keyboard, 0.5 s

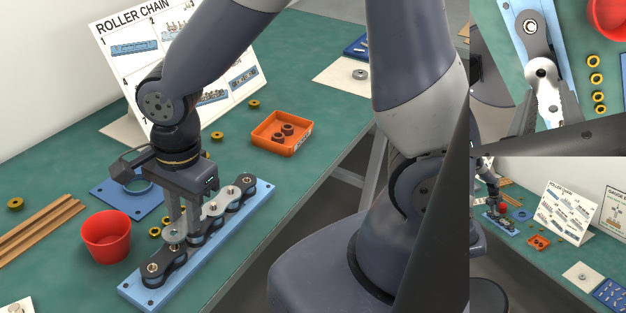R -79 508 506, 1 100 -1, -81 1 59, 28. Base. Camera 593, 0 61 80, 100 0 0

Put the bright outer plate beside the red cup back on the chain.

> a1 f11 x9
